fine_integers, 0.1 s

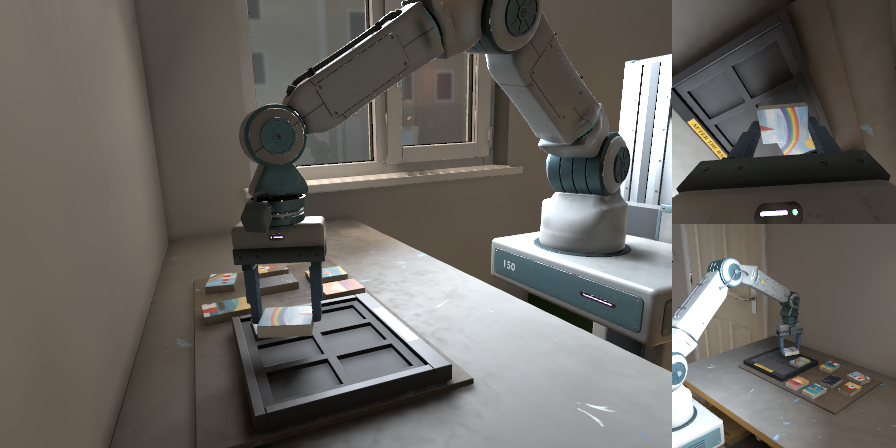R 673 96 72, 0 -1 -100, 94 -34 0, 67. Base. Camera 757 583 291, -30 -93 -21, -95 32 -5
67295,9589,7208,25690,17998,-130,6735,0,0,0

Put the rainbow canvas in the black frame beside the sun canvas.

67424,10300,6743,24004,20174,-120,6401,-17,0,-5
